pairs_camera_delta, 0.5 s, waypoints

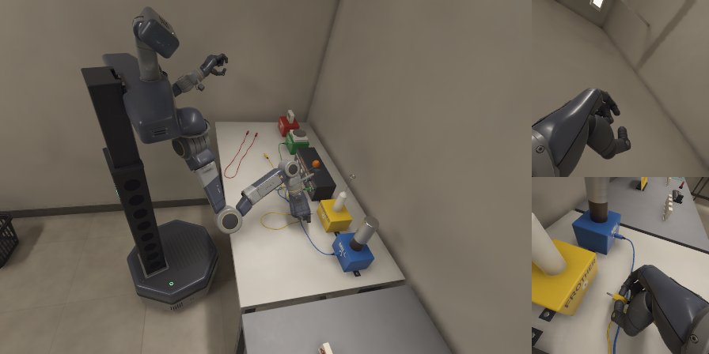R 172 165 1095, 24 55 80, 17 79 -59, 1, tips 19 34 106, 19 56 108, 6 45 62, -10 43 56, -22 42 51. L -198 -571 1323, 79 -16 59, -28 77 57, 12, tips 17 -28 107, 17 -67 108, 6 -43 74, -10 -40 66, -22 -39 59. Base. Camera 872, 14 -73 -66

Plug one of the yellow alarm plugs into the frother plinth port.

R: position x=+19 y=+16 z=+11 rotation rx=-0.4 ry=+1.5 rz=+0.9 grip=-1 thumb thumb_x=+0 thumb_y=+7 thumb_z=-3 index index_x=+1 index_y=-6 index_z=-3 middle middle_x=+0 middle_y=+0 middle_z=+0 ring ring_x=+0 ring_y=-1 ring_z=+0 little little_x=+0 little_y=+0 little_z=+0 | L: position x=+0 y=+0 z=+0 rotation rx=-0.1 ry=+0.0 rz=-0.1 grip=-1 thumb thumb_x=-1 thumb_y=+0 thumb_z=+0 index index_x=+0 index_y=+1 index_z=-1 middle middle_x=+0 middle_y=+0 middle_z=+0 ring ring_x=+0 ring_y=+0 ring_z=+0 little little_x=+0 little_y=+0 little_z=+0 | base forward=+0 left=+0 turn_left=+0.0
